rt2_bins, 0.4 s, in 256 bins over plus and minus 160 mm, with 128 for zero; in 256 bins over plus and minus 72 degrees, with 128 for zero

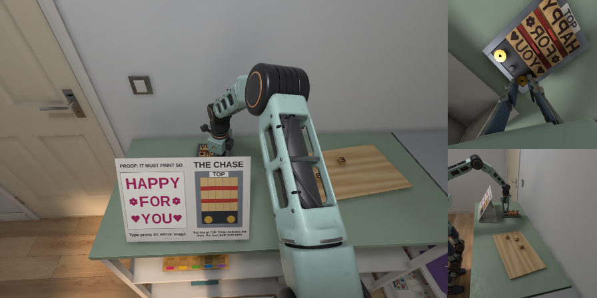R 608 129 855, -1 0 -100, 89 -46 -1, 24. Base. Camera 1 132 1566, 71 -2 -71, -3 -100 0

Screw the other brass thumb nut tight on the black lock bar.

0 128 129 128 127 127 41 219 128 128 128
